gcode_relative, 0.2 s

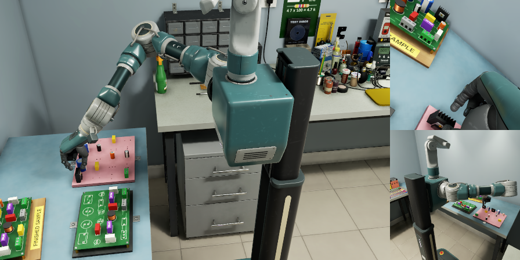R 546 -188 57, 0 0 -100, 100 -1 0, 12, tips 15 28 124, 15 65 126, 7 44 74, -10 40 66, -21 39 60. Base. Camera 295 856 885, -12 -82 -56, -99 14 0

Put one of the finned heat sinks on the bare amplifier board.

G91 G1 X0.1 Y0.0 Z-8.7 A-0.5 B-0.4 C0.0 S11.9
